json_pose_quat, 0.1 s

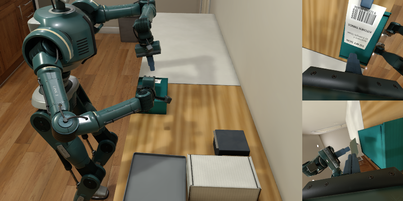R 422 -60 1014, -3 98 -18, 0 -18 -98, 0. L 406 67 1022, 20 4 -98, -97 -12 -20, 0. Base. Camera 607 -1213 1673, -13 83 -54, 99 16 0
{"right": {"position": [0.422, -0.060, 1.014], "rotation": [0.642, -0.767, -0.011, 0.013], "gripper": 0.000}, "left": {"position": [0.406, 0.067, 1.022], "rotation": [0.080, -0.744, 0.660, -0.064], "gripper": 0.000}, "base": [0.000, 0.000, 0.000]}

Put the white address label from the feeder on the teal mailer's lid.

{"right": {"position": [0.415, -0.037, 1.000], "rotation": [0.640, -0.767, -0.028, 0.024]}, "left": {"position": [0.406, 0.066, 1.022]}}
